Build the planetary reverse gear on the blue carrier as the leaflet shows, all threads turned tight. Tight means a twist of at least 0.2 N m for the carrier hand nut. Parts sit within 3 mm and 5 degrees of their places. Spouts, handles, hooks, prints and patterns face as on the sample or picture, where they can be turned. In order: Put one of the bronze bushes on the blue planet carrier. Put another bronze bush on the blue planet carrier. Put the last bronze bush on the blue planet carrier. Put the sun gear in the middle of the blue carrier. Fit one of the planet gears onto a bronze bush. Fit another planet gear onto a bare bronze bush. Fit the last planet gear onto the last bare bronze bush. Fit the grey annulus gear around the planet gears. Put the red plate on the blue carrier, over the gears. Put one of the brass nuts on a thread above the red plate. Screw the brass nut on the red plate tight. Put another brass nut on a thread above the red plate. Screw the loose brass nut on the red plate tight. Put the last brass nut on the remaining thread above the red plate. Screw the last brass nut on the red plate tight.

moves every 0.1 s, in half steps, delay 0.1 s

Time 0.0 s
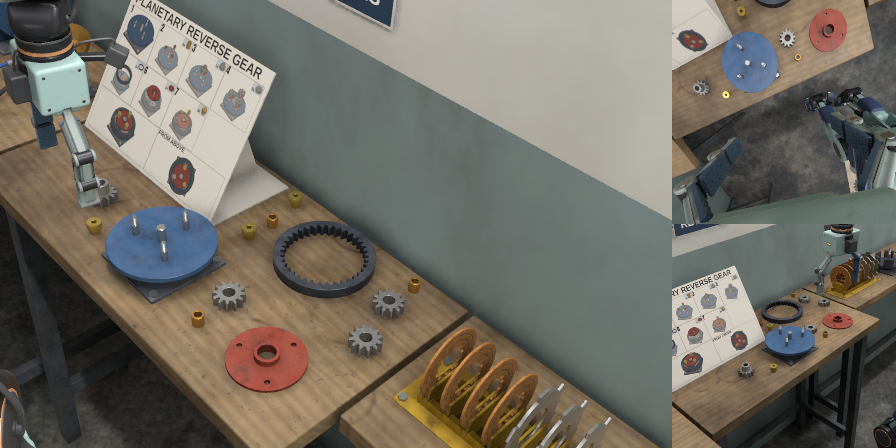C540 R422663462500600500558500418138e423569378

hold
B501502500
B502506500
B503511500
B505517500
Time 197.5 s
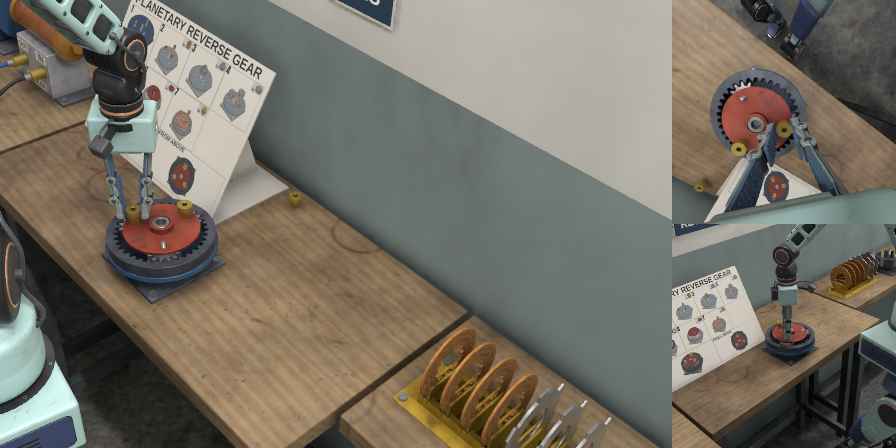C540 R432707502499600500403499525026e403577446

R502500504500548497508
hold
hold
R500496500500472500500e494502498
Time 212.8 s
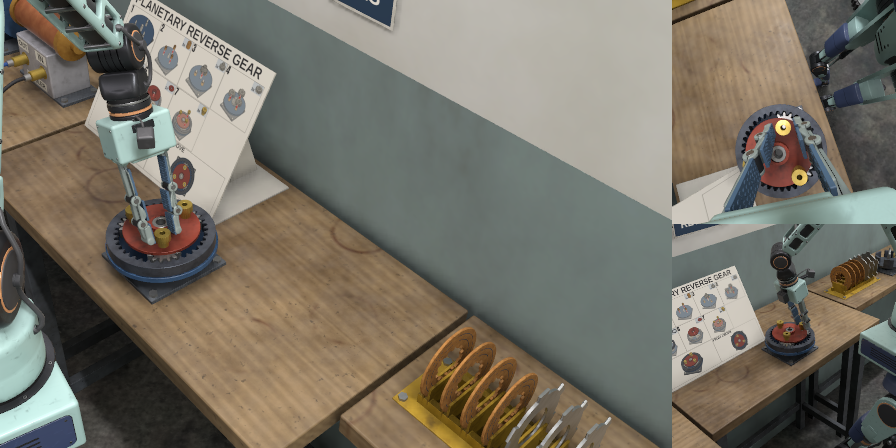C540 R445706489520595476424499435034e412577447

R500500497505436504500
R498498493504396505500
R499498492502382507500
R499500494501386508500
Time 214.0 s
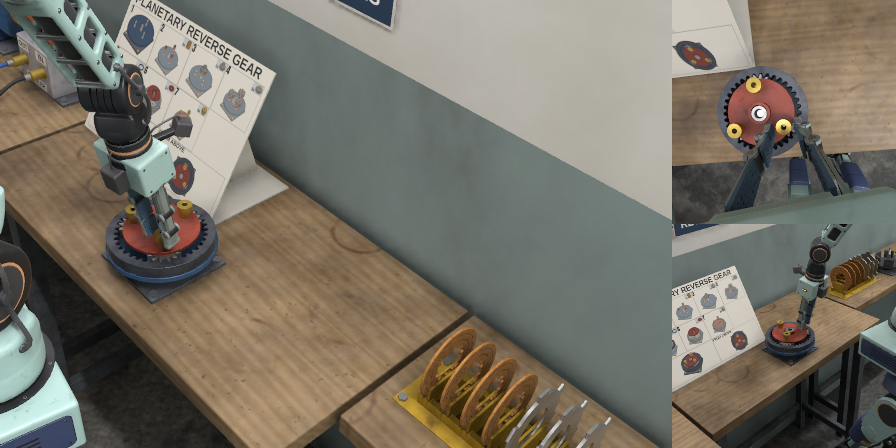C540 R446706487509598517589500454034e422568423

R502502501493406502500
R502502501493398500500
R503500502494390498500
R502500501494386498500
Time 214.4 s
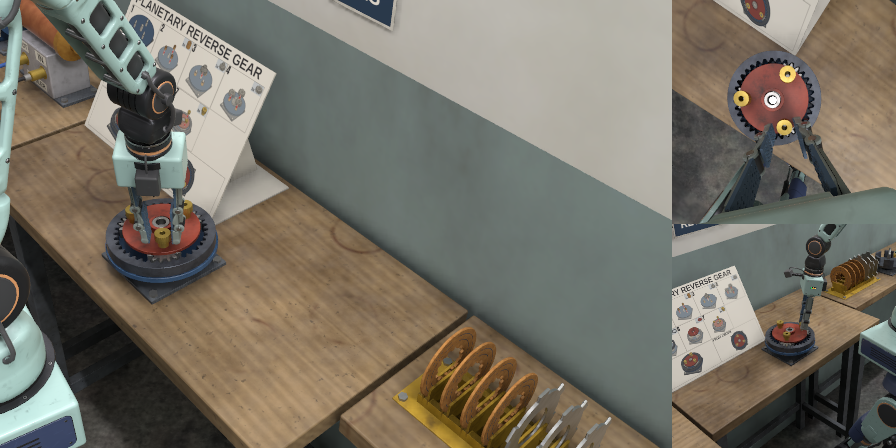C540 R446706487497599514597500524034e429570424

R502500501494382495500
R500502503495382494500
R500502503496382492500
R500500503498380493500
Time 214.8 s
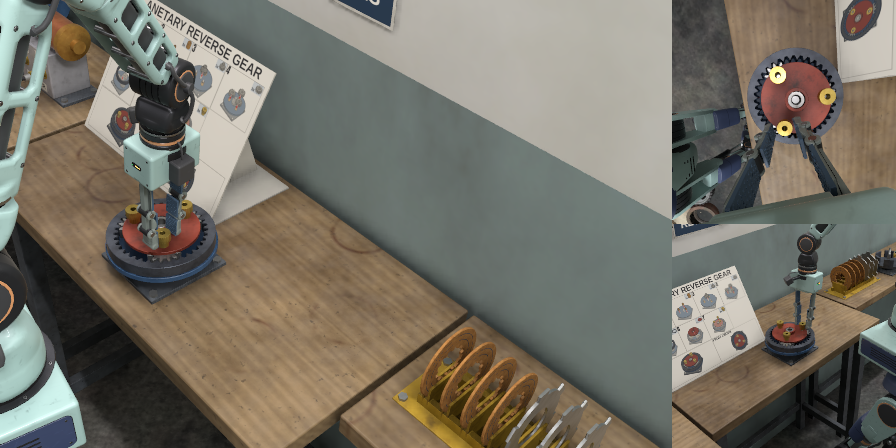C540 R446706488492600504542500591034e436572427

R499500502500382493500
R499500502502382491500
R498500499503382492500
R498500499504384495500e506500492
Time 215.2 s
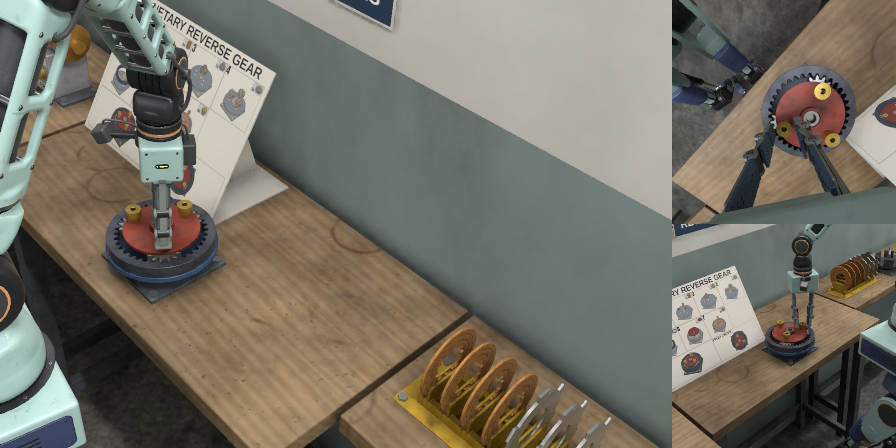C540 R446706488498600499456500590034e440574427

R500500500502422497500
R500500500501470498500
hold
R500500500
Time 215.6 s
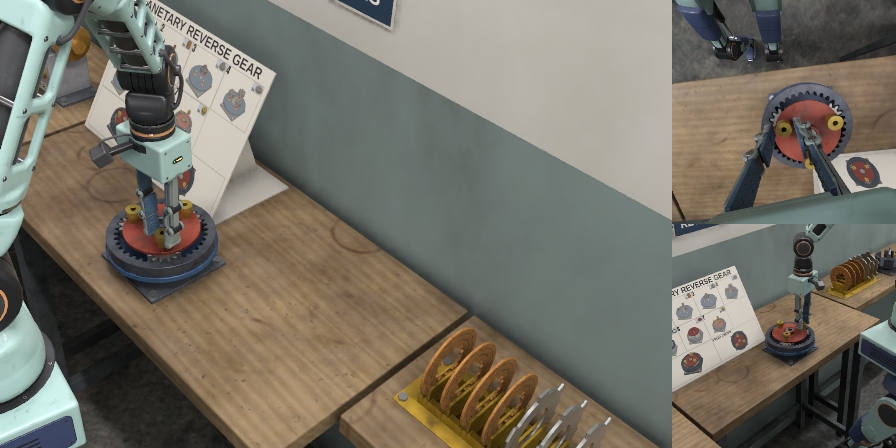C540 R446706488500600500420500560034e440573426

R500500500500502500481
hold
R500500500
hold
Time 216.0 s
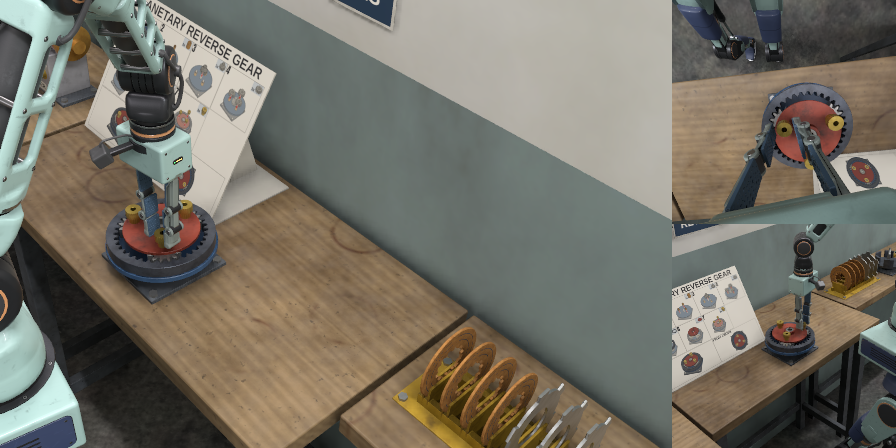C540 R446706488500600500420500560025e440573426

hold
hold
R500500500500502500500
R500500500500540500500
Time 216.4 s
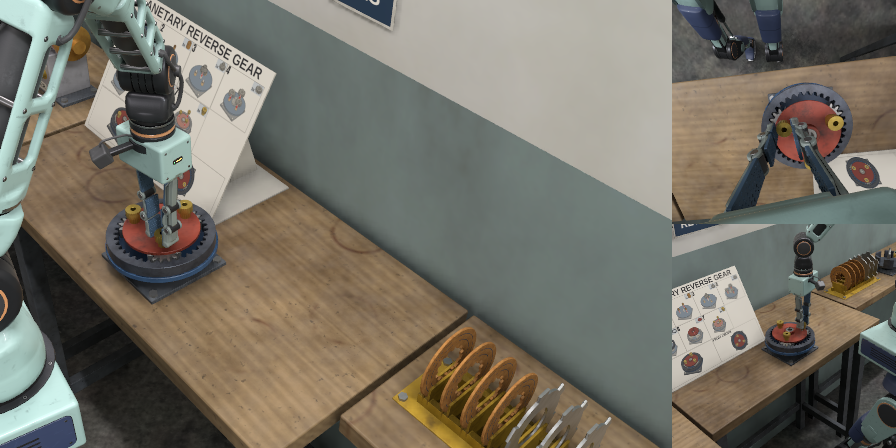C540 R446706488500600500420500560024e440573426

R500500500500588500500
R500500500500612500500
R500500500500618500500
R501500498500620500500
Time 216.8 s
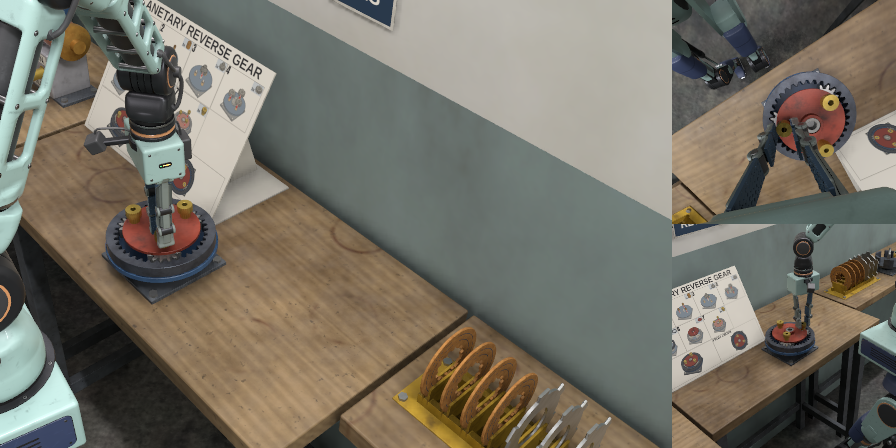C540 R446706488500600500473500596024e436572428

R501500498500620500500
R501500498498620499500
R501500498498620499500
R500500497500620500500
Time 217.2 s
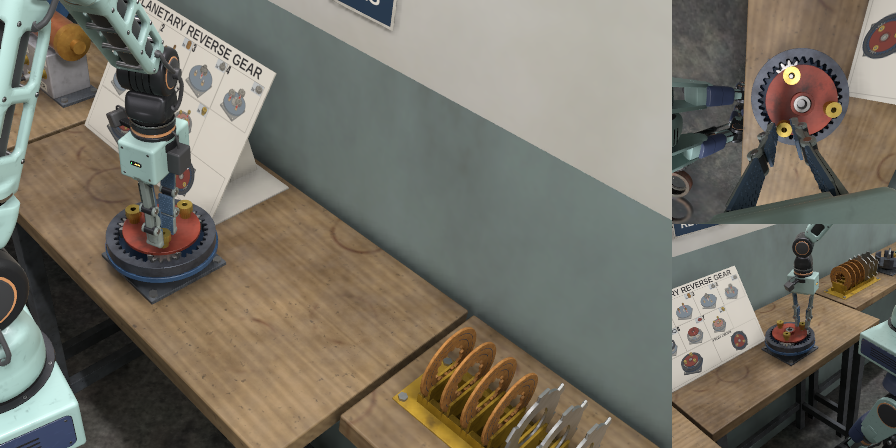C540 R446706488500600500558500581024e431572430

R500500497498620499500
R500500497498618499500
R500500497498618499500
R500500497500618500500
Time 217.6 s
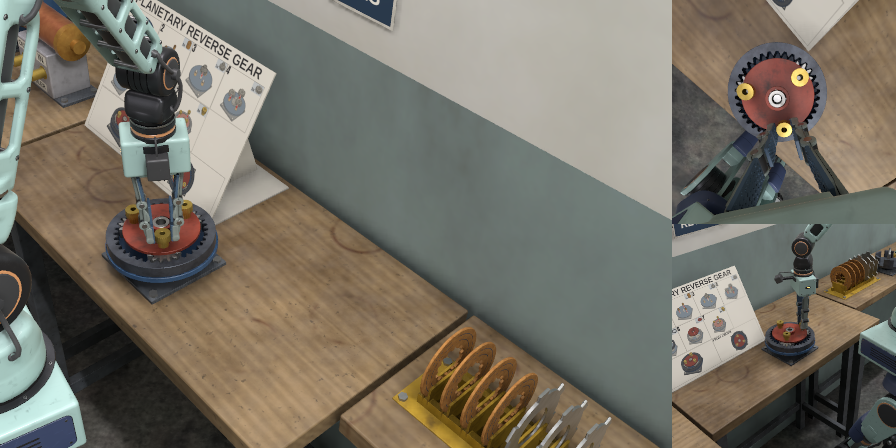C540 R446706488500600500600500504024e428572431

R498500496500620500500
R498500496498618499500
R498500496499620502500
R498500496500620500500
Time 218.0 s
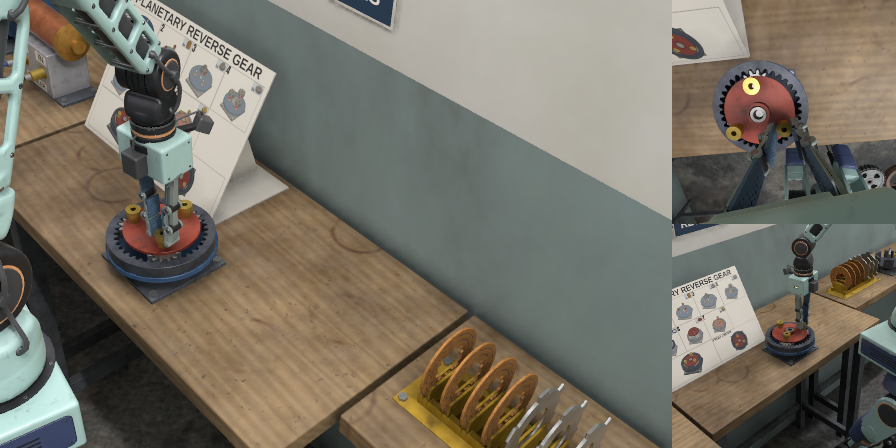C540 R446706488500600501566500425024e424571432

R497500498498620499500
R497500498499620502500
R497500498499618502500
R497500498500618500500
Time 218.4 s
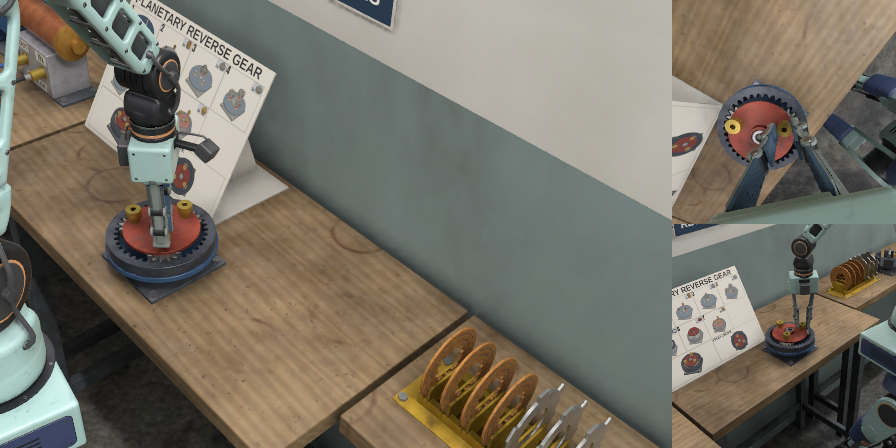C540 R446706488500600500482500402024e421571434

R497500498500616500510
R497500500499578502509
R498500499500530500500
hold
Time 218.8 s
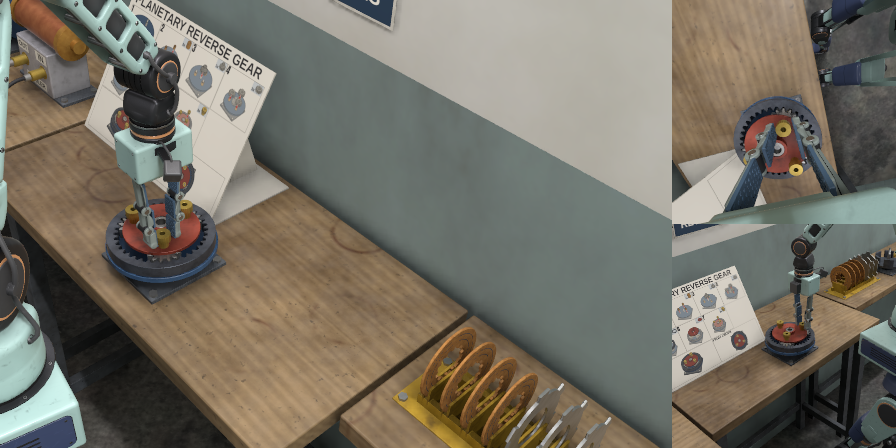C540 R446706488500600500424500436034e419572435

R500500500500496500500
R499500502500458500500
R500500500500412500500
R501500498500388500500
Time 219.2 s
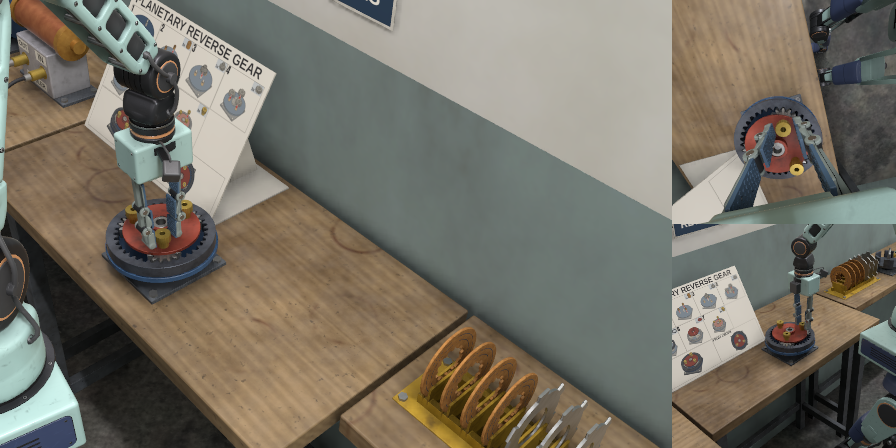C540 R446706488500600500439500421034e420571434

R500500500500382500500
R499500502500380500500
R500500500500380500500
R500500500500382500500
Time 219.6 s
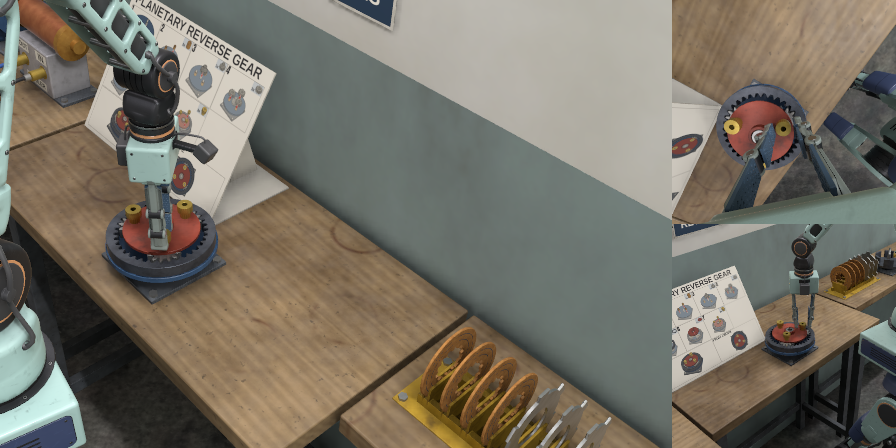C540 R446706488500600500523500403034e424571433

R500500500500380500500
R500500500500380500500
R500502500500382500500
R500502500500380500500
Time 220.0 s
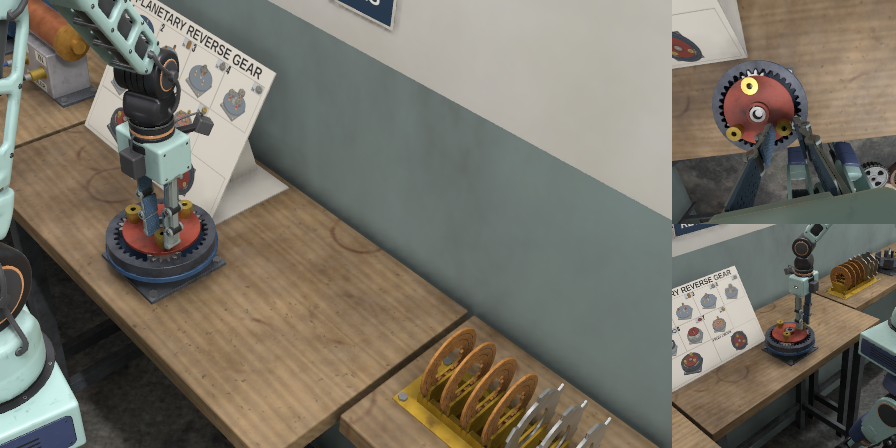C540 R446706488500600501590500457034e427571431

R500500500500380500500
R500498500500382500500
R500500500500382500500
R500500500500382500500
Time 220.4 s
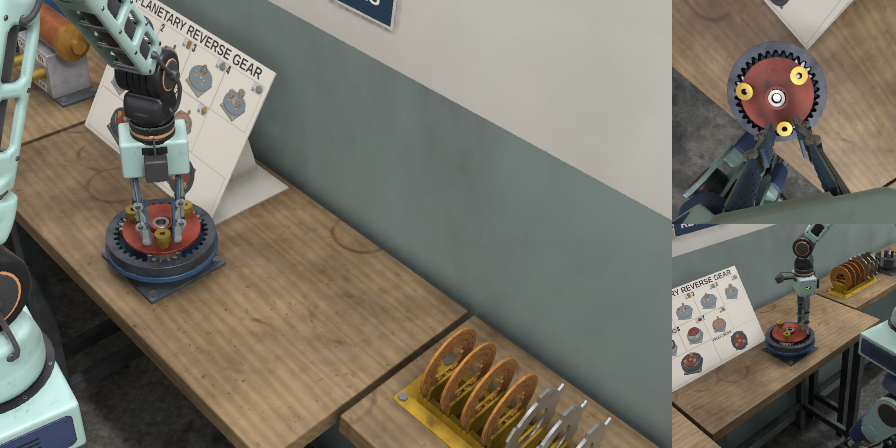C540 R446706488500600501590500544034e431572430

R500500500500380500500
R500500500500382500500
R500500500500380500500
R500500500500382500500
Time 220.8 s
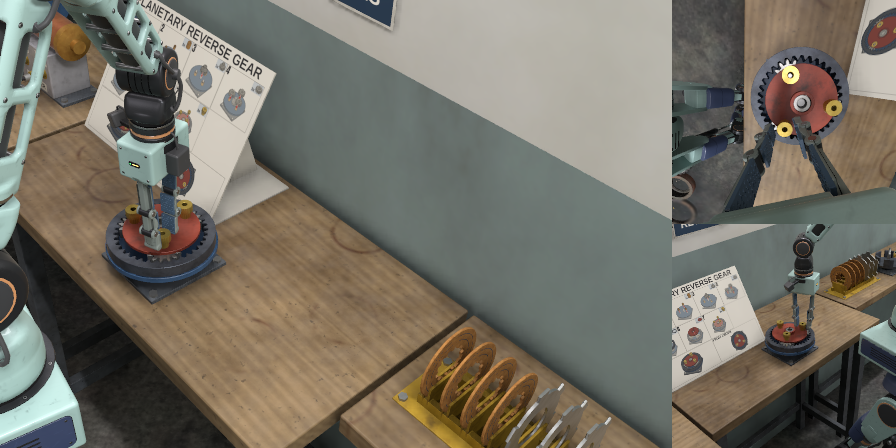C540 R446706488500600500521500598034e435572428

R500500500500382500500
R500500500500382500500e518504493
R500500500500384500500
R500500500500420500500
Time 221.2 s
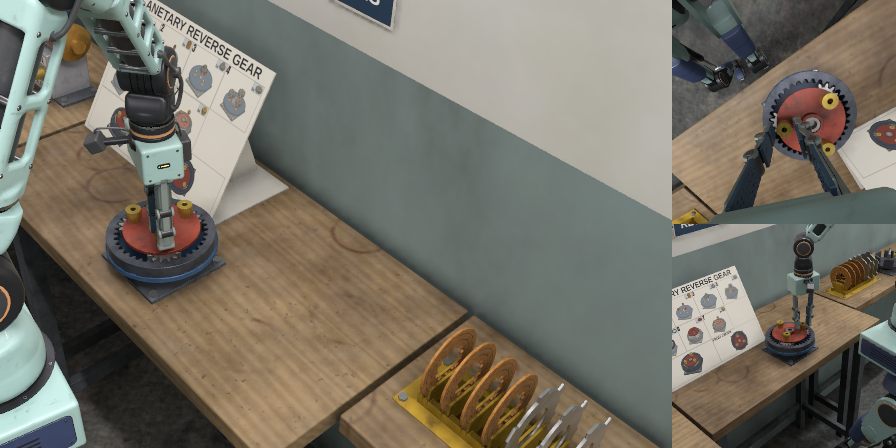C540 R446706488500600500437500578034e440573427

R501500498500470500500
R500500500
hold
R500500500500500500481
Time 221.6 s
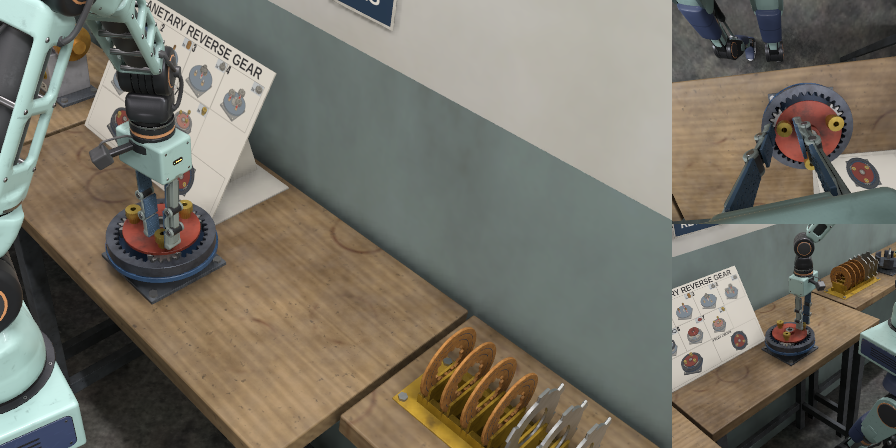C540 R446706488500600500420500560034e440574426

hold
hold
hold
hold
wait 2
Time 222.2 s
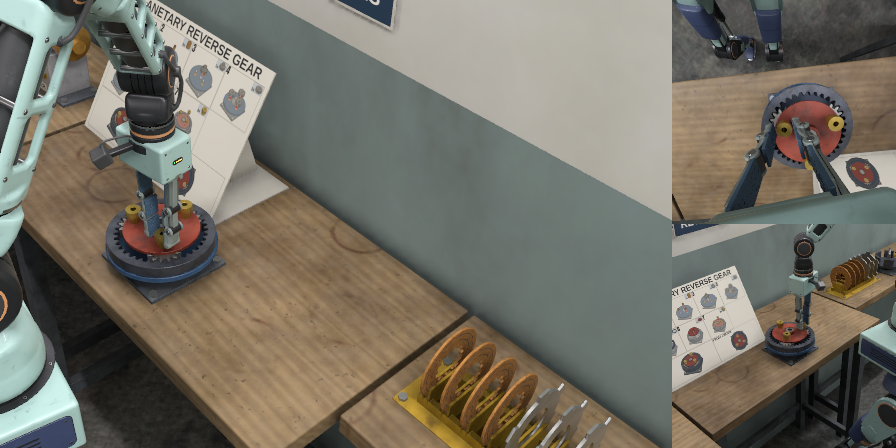C540 R446706488500600500420500560025e440574426

hold
hold
hold
R500500500500504500500
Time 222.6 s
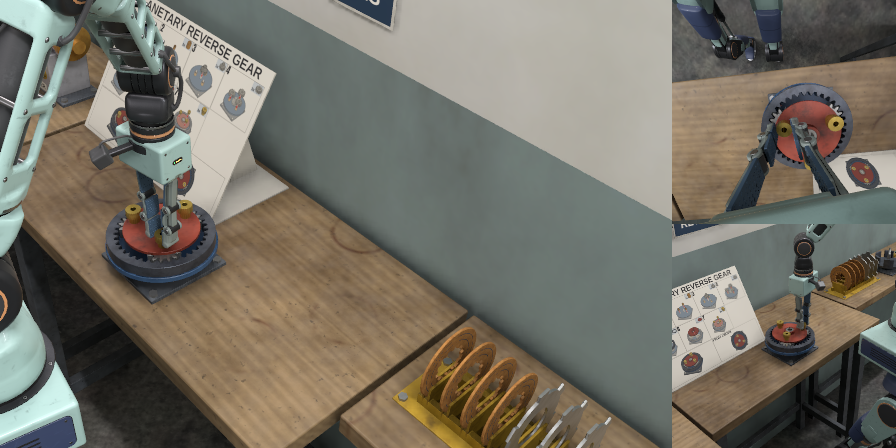C540 R446706488500600500420500560025e440574426

R500500500500540500500
R500500500500588500500
R500500500500614500500
R500500500500620500500
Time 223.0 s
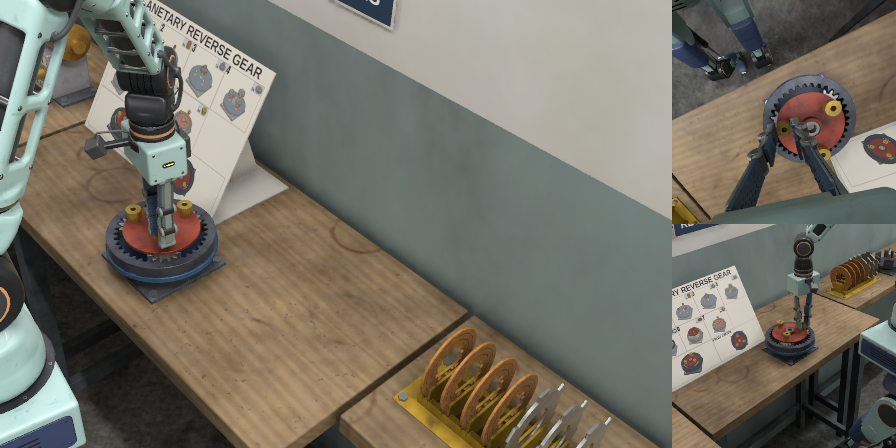C540 R446706488500600500462500593025e437573428

R501500498500620500500
R501500498500618500500
R501500498500618500500
R501500498500618500500
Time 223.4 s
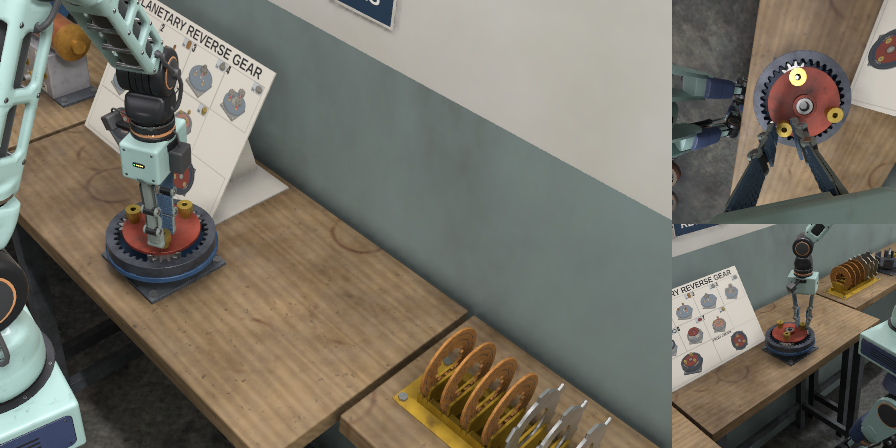C540 R446706488500600500549500587025e433572429

R500500497500620500500
R500500497498620499500
R500500497498618499500
R500500497500618500500
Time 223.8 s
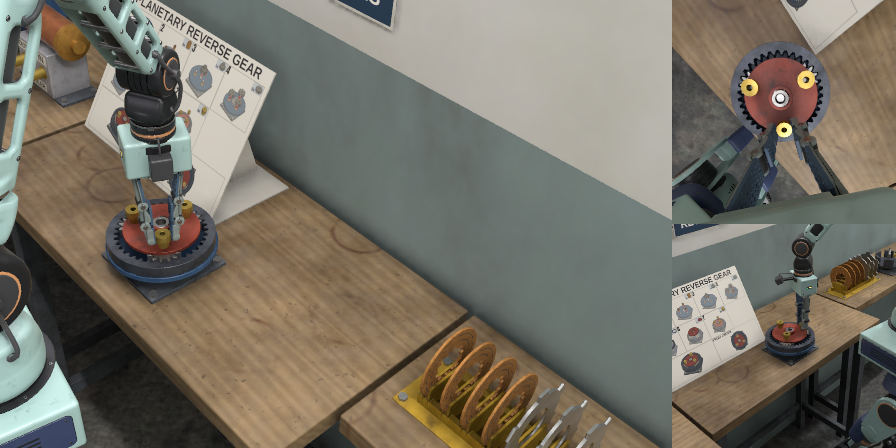C540 R446706488500600500599500516025e429572431

R500500497500620500500
R498500496498620499500
R498500496500620500500
R498500496500620500500
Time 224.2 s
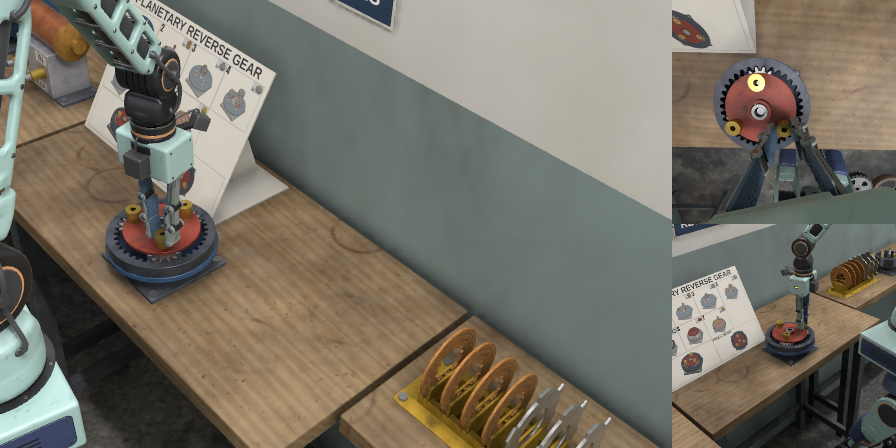C540 R446706488500600501573500432025e425571432

R498500496499618502500
R497500498499618502500
R497500498499618502500
R497500498499620502500
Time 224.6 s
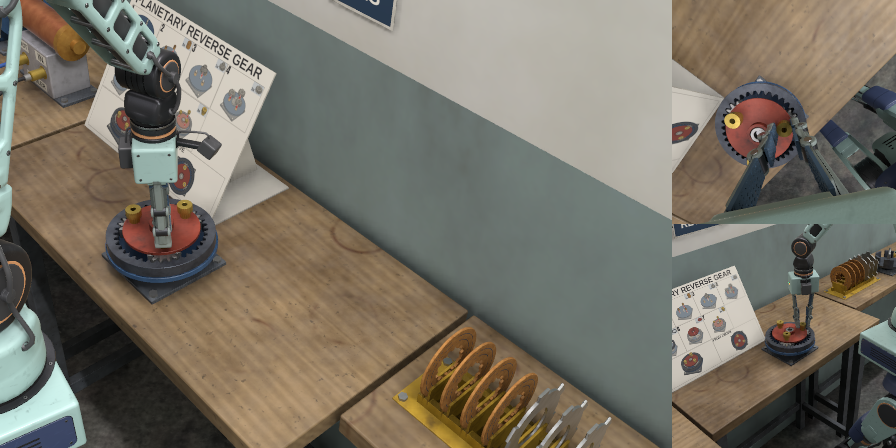C540 R447707488500600500494500400025e422571434

R497500498500620500500
R496500499500616500510
R497500500499578502509
R497500500500532500500
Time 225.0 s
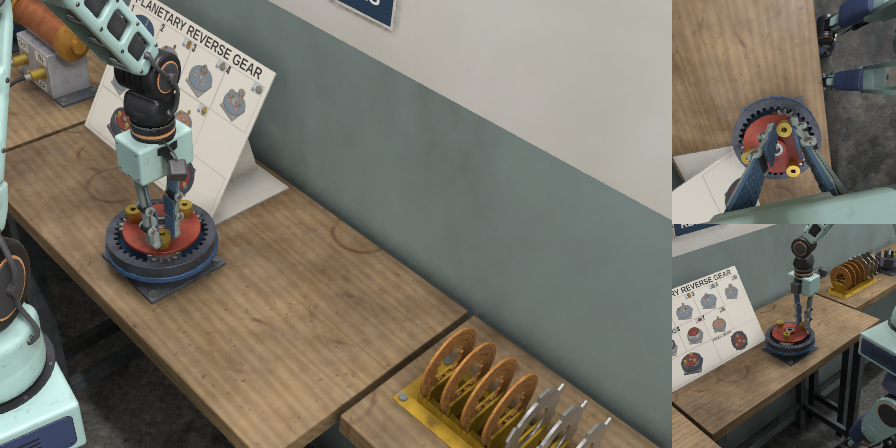C540 R446707488500600500424500435034e419572435

R501500498500506500500
R500500500500496500500
R500500500500458500500
R500502500500412500500
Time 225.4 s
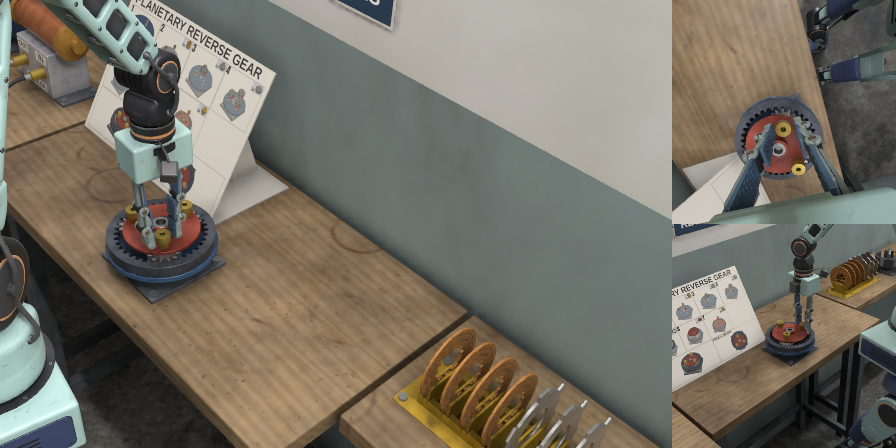C540 R446707488500600500432500427034e420572435

R500500500500388500500
R500500500500382500500
R500500500500380500500
R500500500500380500500
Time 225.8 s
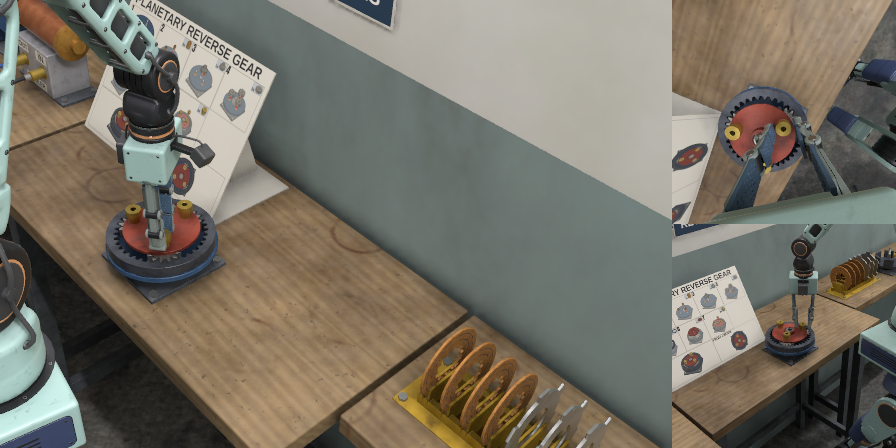C540 R446707488500600500512500401034e423571433

R500500500500382500500
R500500500499380502500
R500500500499382502500
R500500500500382500500
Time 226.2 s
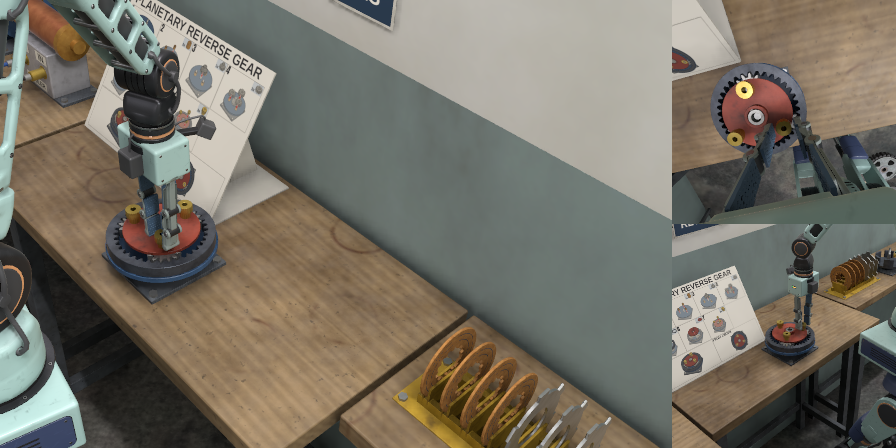C540 R446707488500600500585500448034e426572432

R500500500500382500500
R500500500500380500500
R500500500500380500500
R500500500500382500500
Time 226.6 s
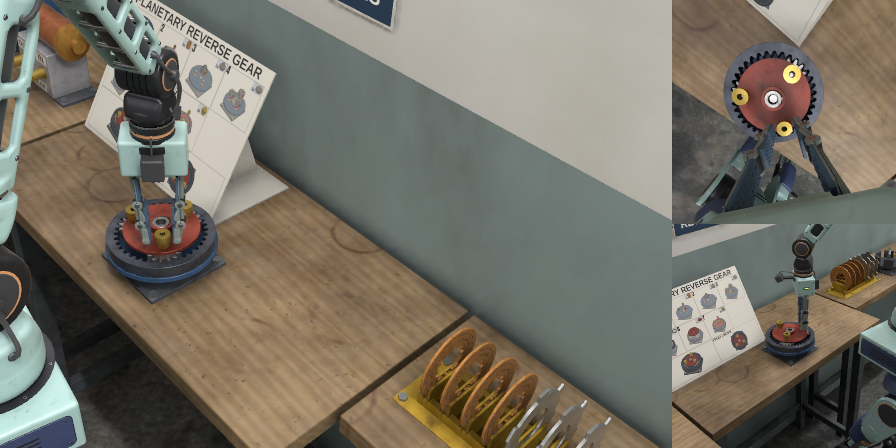C540 R446707488500600500594500535034e430572430

R500500500500382500500
R500500500500382500500
R500500500499382502500
R500500500499382502500
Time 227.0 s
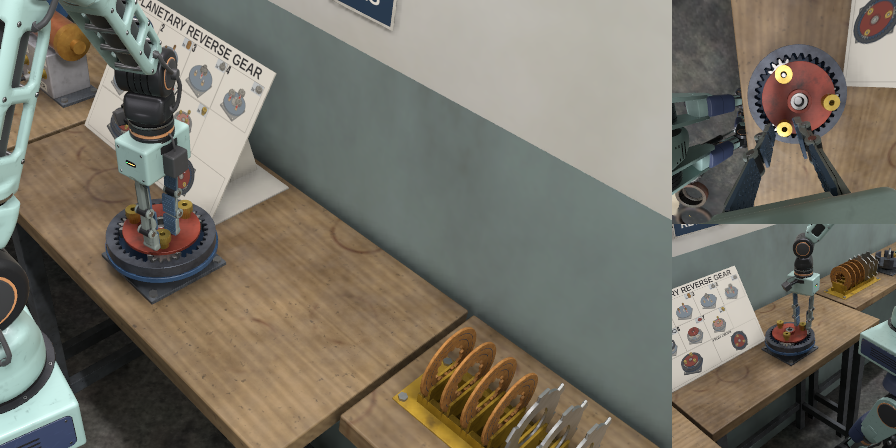C540 R446707488500600500532500595034e434572429

R500500500500380500500e516502495
R500500500502382501500
R500500500500382500500
R503502500500386500500
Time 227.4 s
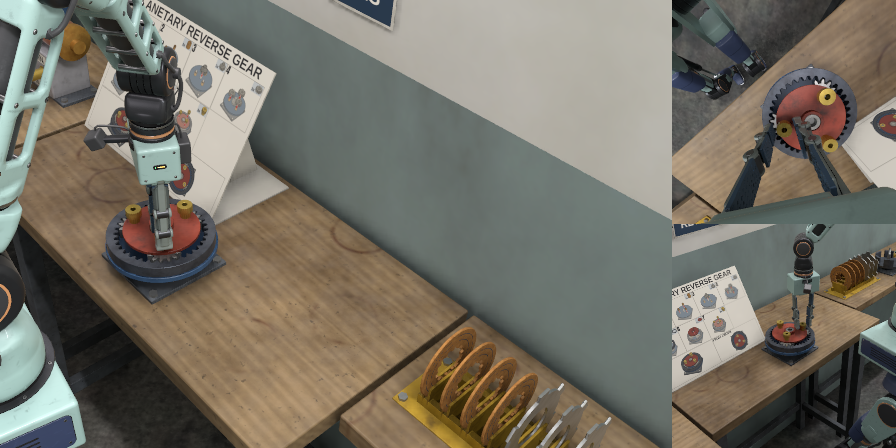C540 R446707488500600500446500584034e439573427

R500500500500422500500
R500500500500468500500
hold
hold
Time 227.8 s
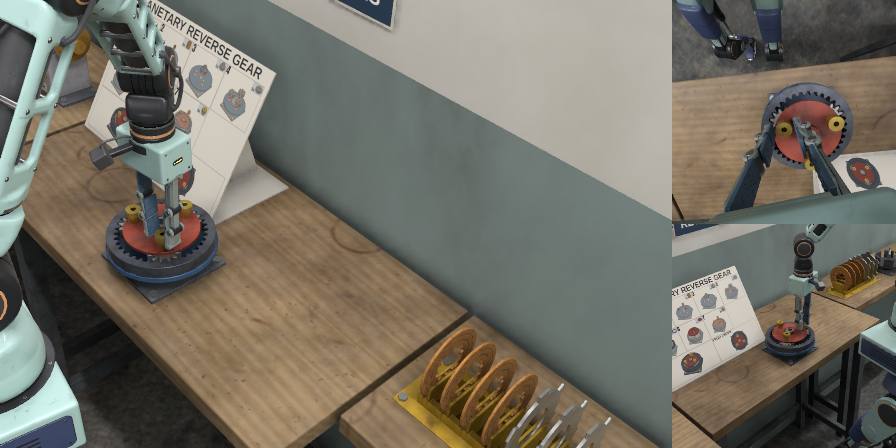C540 R446707488500600500420500560034e441574426

R500500500500500500481
hold
hold
hold
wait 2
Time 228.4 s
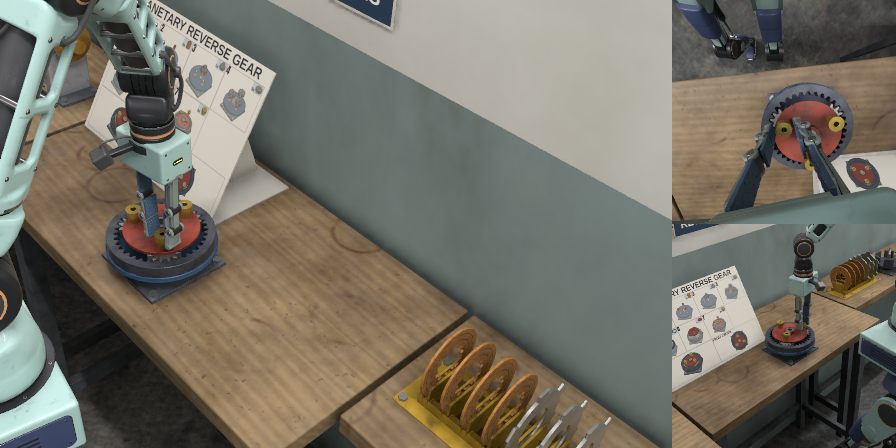C540 R446707488500600500420500560025e441574427

hold
hold
R500500500500504500500
R500500500500542500500
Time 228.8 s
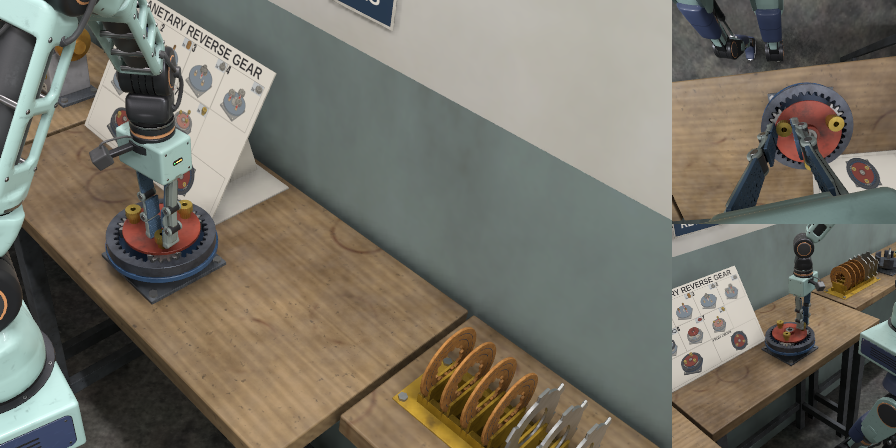C540 R446707488500600500420500561025e441574427

R500500500500588500500
R500500500500612500500
R500500500500618500500
R500500500500620500500
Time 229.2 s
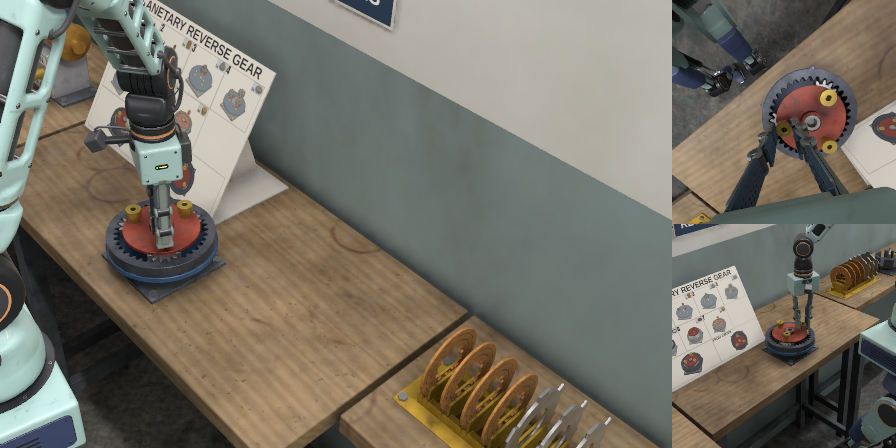C540 R446707488500600500484500599025e436573428

R501500498500620500500
R500500497500620500500
R500500497500620500500
R500500497500620500500
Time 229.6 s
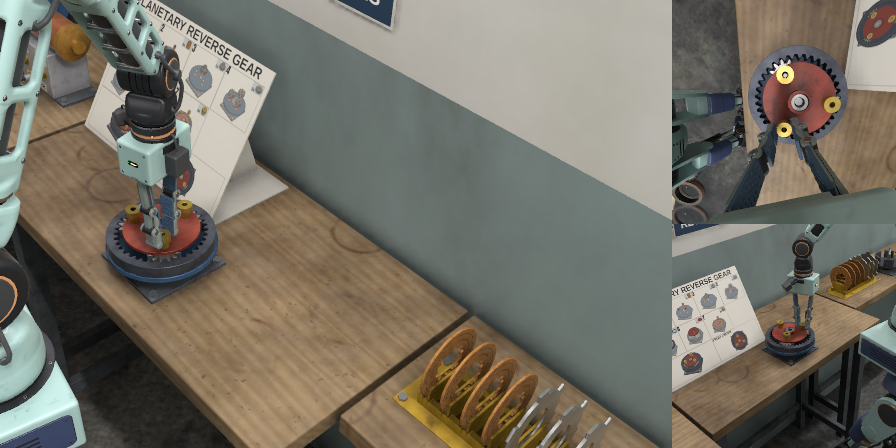C540 R446707488500600500568500574025e432572430

R500500497498618499500
R500500497498618499500
R500500497500618500500
R500500497500620500500
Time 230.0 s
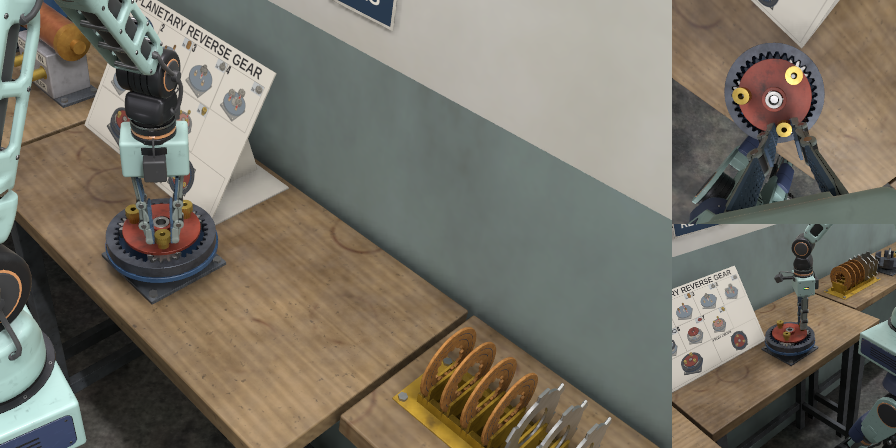C540 R446707488500600500600500493025e428572432

R500500497498620499500
R498500496498620499500
R498500496500618500500
R497500498500618500500
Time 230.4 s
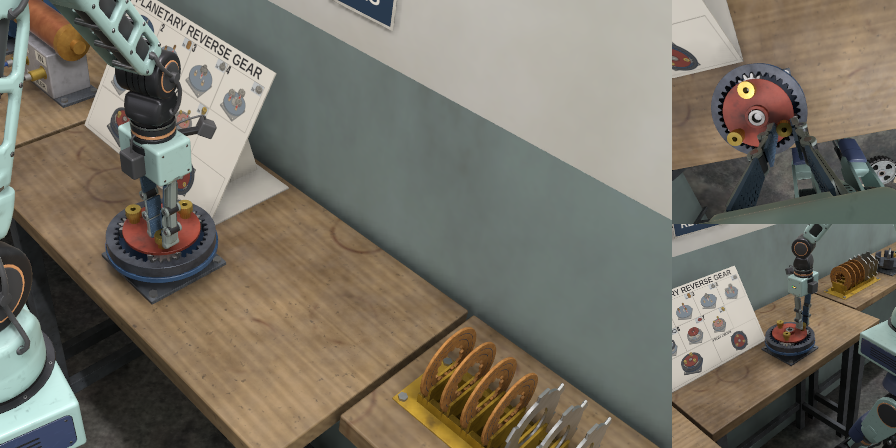C540 R446707488500600501557500418025e425571433

R497500498499620502500
R497500498499618502500
R497500498500618500500
R498500499500620500500
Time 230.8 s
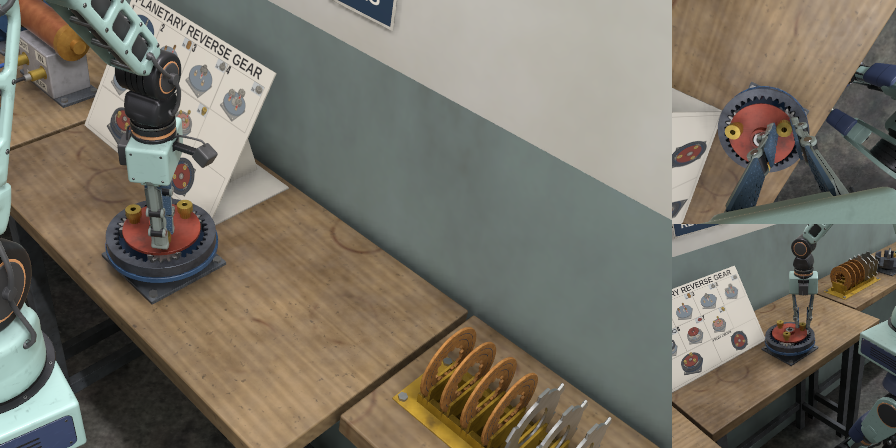C540 R446707488500600500471501404025e421571434

R498500499500616500510
R498500499500578500509
R498500499500530500500
R500500500500506500500
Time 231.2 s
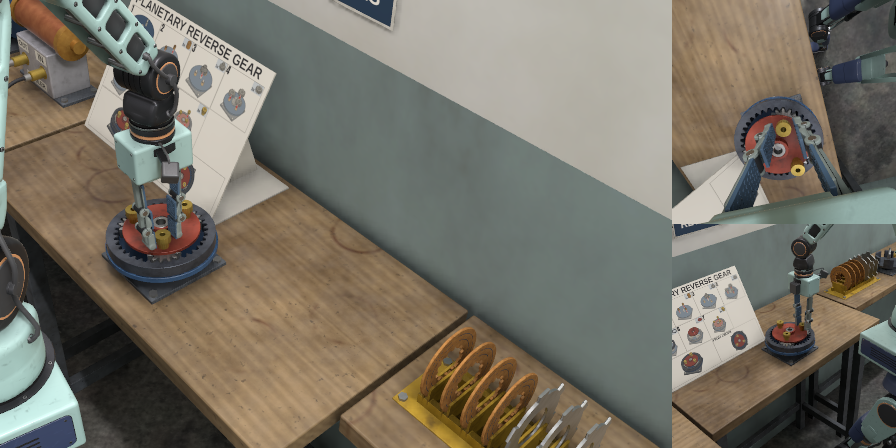C540 R446707488500600500424500436034e419572435

R500500500500498500500
R500500500500458500500
R500500500500410500500
R500500500500388500500
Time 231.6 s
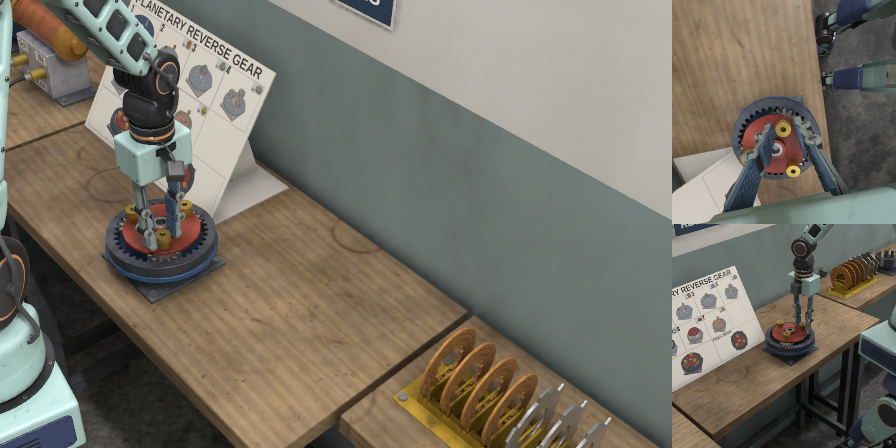C540 R446707488500600500448500414034e420571435

R500500500500382500500
R500500500500380500500
R500500500500382500500
R500500500499382502500
